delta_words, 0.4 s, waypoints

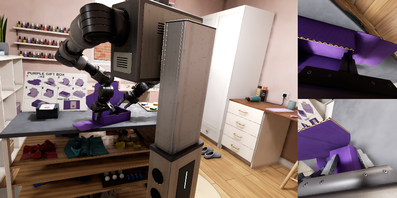R -161 356 1236, -66 73 16, 63 44 64, 62. L -291 404 1062, -29 92 28, -69 0 -73, 2. Base. Camera 1238, 2 23 97, 100 -9 0

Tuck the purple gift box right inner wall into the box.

R down 2 tipaway 0 close 1 L left 1 down 6 tipaway 0 close 2 B500500500
